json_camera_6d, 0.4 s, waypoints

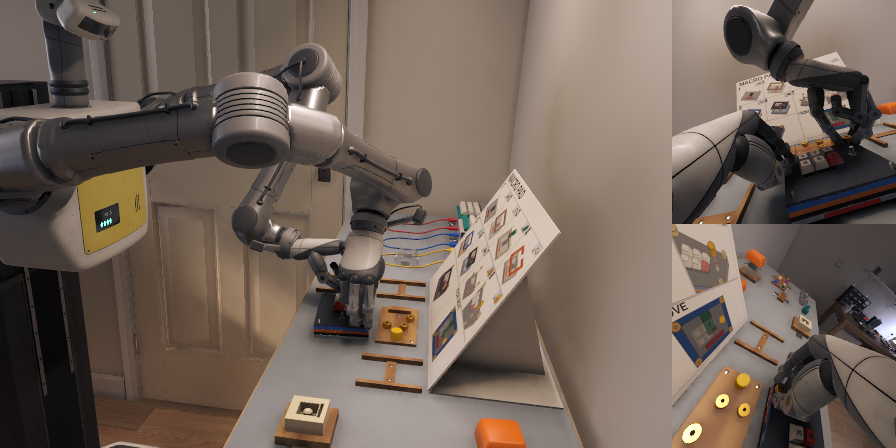R 51 162 950, -2 95 31, -30 29 -91, 11, tips 17 38 133, 26 66 136, 6 64 135, -11 46 60. L 28 133 1061, 49 86 -14, -86 50 9, 0, tips 19 -52 130, 25 -62 135, 7 -64 135, -11 -45 64. Base. Camera 481, 2 -95 -30
{"right": {"position": [0.051, 0.162, 0.950], "rotation": [0.953, 0.112, -0.283, -0.303, 0.286, -0.909], "gripper": 0.011, "thumb": [0.017, 0.038, 0.133], "index": [0.026, 0.066, 0.136], "middle": [0.006, 0.064, 0.135], "ring": [-0.011, 0.046, 0.060]}, "left": {"position": [0.028, 0.133, 1.061], "rotation": [-0.149, -0.072, -0.986, -0.860, 0.502, 0.093], "gripper": 0.000, "thumb": [0.019, -0.052, 0.130], "index": [0.025, -0.062, 0.135], "middle": [0.007, -0.064, 0.135], "ring": [-0.011, -0.045, 0.064]}, "base": [0.000, 0.000, 0.000]}

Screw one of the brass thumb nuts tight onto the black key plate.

{"right": {"position": [0.051, 0.162, 0.948], "rotation": [0.795, -0.169, 0.582, 0.606, 0.256, -0.754], "gripper": 0.015, "thumb": [0.017, 0.035, 0.133], "index": [0.026, 0.066, 0.135], "middle": [0.006, 0.067, 0.135], "ring": [-0.011, 0.046, 0.060]}, "left": {"position": [0.028, 0.141, 1.063], "rotation": [-0.145, -0.070, -0.987, -0.868, 0.488, 0.093], "gripper": 0.000, "thumb": [0.017, -0.044, 0.133], "index": [0.025, -0.059, 0.134], "middle": [0.007, -0.060, 0.134], "ring": [-0.011, -0.045, 0.064]}, "base": [0.000, 0.000, 0.000]}
